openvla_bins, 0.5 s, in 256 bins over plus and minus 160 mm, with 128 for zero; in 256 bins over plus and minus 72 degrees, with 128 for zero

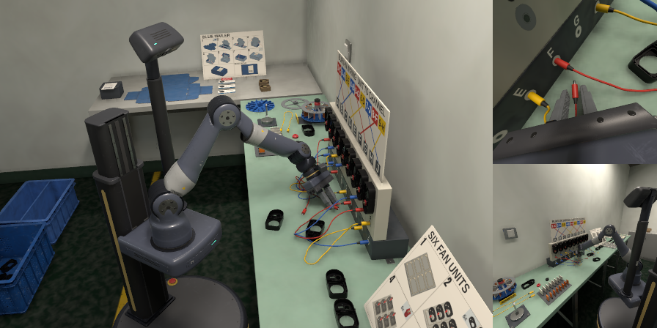R 315 146 1608, 55 83 -3, -66 41 -64, 23. Base. Camera 956, -6 -87 -49

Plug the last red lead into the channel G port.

128 128 128 128 129 129 0 128 128 128
